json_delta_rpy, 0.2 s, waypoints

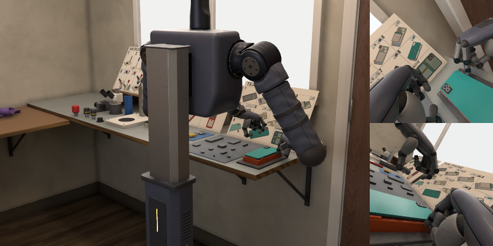R 503 -53 860, 23 62 -75, 48 60 64, 0, tips 21 44 80, 18 45 124, 6 43 74, -10 40 66, -22 39 60. L 488 54 915, 19 -9 -98, -89 41 -21, 15, tips 17 -26 106, 17 -69 108, 6 -43 74, -10 -40 66, -21 -39 60. Base. Camera -1154 -1013 1479, 72 65 -25, 67 -74 -1

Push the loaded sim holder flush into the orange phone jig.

{"right": {"position": {"x": -1.4, "y": 2.1, "z": -0.4}, "rotation": {"roll": 0.0, "pitch": 0.0, "yaw": 0.2}, "thumb": {"thumb_x": 0.0, "thumb_y": 0.1, "thumb_z": 0.0}, "index": {"index_x": -0.6, "index_y": 2.4, "index_z": 1.2}, "middle": {"middle_x": 0.0, "middle_y": 0.0, "middle_z": -0.1}, "ring": {"ring_x": 0.3, "ring_y": -0.3, "ring_z": -0.3}, "little": {"little_x": 0.0, "little_y": 0.0, "little_z": -0.1}}, "left": {"position": {"x": -5.7, "y": 44.2, "z": 13.2}, "rotation": {"roll": -2.1, "pitch": -4.2, "yaw": -7.9}, "thumb": {"thumb_x": -0.1, "thumb_y": 0.1, "thumb_z": 0.2}, "index": {"index_x": 0.0, "index_y": -0.1, "index_z": 0.0}, "middle": {"middle_x": 0.0, "middle_y": 0.0, "middle_z": -0.4}, "ring": {"ring_x": -0.1, "ring_y": 0.0, "ring_z": 0.1}, "little": {"little_x": 0.4, "little_y": 0.1, "little_z": -0.5}}}
